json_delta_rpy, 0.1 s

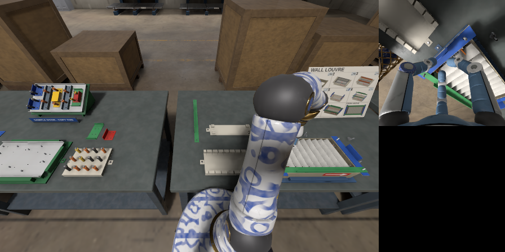R 400 -265 986, -2 1 -100, 24 -97 -2, 24, tips 0 -20 147, 17 10 146, -17 10 146. Base. Head 0 49. Camera 18 151 1545, 66 0 -75, 0 -100 0

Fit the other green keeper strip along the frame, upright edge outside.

{"arm": {"position": {"x": 11.9, "y": 24.6, "z": -1.0}, "rotation": {"roll": 0.0, "pitch": -0.3, "yaw": 11.2}}}
